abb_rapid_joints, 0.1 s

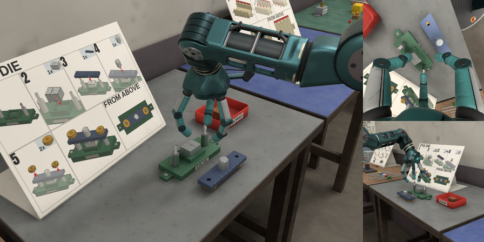R joints -31 6 89 -40 -88 -99, 417 117 107, 2 1 -100, -63 78 -1, 55, tips 0 -36 153, 31 18 153, -31 18 152. Torso joints 828. Base. Camera -129 558 549, 70 -49 -52, -57 -82 0
MoveAbsJ [-30.6,6.0,89.4,-39.7,-88.0,-99.0], vmax, fine, tool0;
g_MoveTo 55.1;
Set_thumb [0.0,-36.0,152.6];
Set_index [31.0,17.9,152.8];
Set_middle [-30.9,17.9,152.3];
Set_torso [828.4];
Set_base [0.0,0.0,0.0];

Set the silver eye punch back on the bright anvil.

MoveAbsJ [-30.8,2.3,93.8,-38.5,-83.2,-107.1], vmax, fine, tool0;
g_MoveTo 55.4;
Set_index [30.7,17.7,152.3];
Set_middle [-31.2,18.2,152.4];
Set_base [0.1,0.0,0.0];
